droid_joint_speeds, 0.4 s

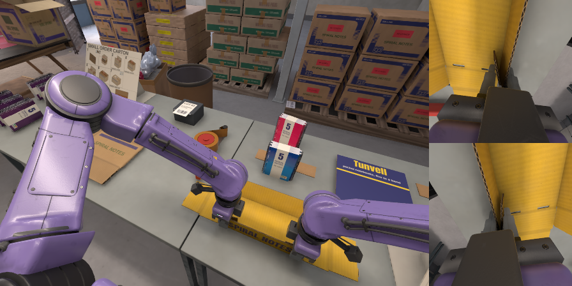R joints 121 20 46 115 -56 -60 2, 410 -76 43, 0 0 -100, 100 1 0, 15. L joints 122 33 43 120 -61 -63 0, 407 137 42, -1 1 -100, -100 -1 1, 22. Torso joints 694. Base. Head 26 43. Camera 125 36 636, 66 32 -68, 44 -90 0

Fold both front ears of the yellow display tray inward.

[0.00, 0.01, 0.00, 0.00, 0.00, 0.00, 0.00, 1.00, 0.00, -0.01, 0.00, -0.01, 0.01, 0.00, -0.01, 1.00, 0.000, 0.000, 0.000, 0.000, 0.00, 0.00]
